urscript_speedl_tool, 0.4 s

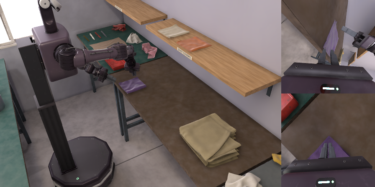R -124 1120 1774, 9 93 36, 97 -1 -22, 4. L -282 1138 1734, 88 41 -24, 40 -91 -10, 14. Base. Camera 1176, -4 59 80, 100 7 0

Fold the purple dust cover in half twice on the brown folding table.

speedl(in_tool([-0.038, 0.006, -0.057, 0.00, -0.05, 0.00]), a=5) # right
rq_move(228) # right
speedl(in_tool([-0.003, 0.002, -0.008, 0.00, 0.00, 0.00]), a=5) # left
rq_move(208) # left
set_base([0.000, 0.000, 0.000])
